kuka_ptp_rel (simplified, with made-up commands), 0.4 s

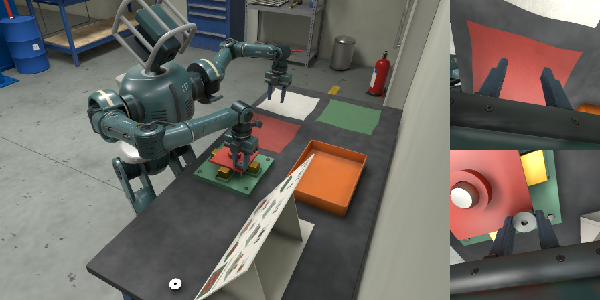R joints 100 2 -92 87 -80 89 -22, 404 78 85, 1 0 -100, 96 28 1, 31. L joints 84 126 -71 123 -75 99 -72, 182 506 112, 3 -7 -100, 94 34 0, 50. Torso joints 314. Base. Camera 1071 -571 819, -61 53 -58, 66 75 -1

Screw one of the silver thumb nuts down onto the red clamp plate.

R: PTP_REL {A1 1.44, A2 -0.21, A3 -1.88, A4 0.38, A5 1.26, A6 -1.91, A7 40.29}
R: GRIP(0.0)
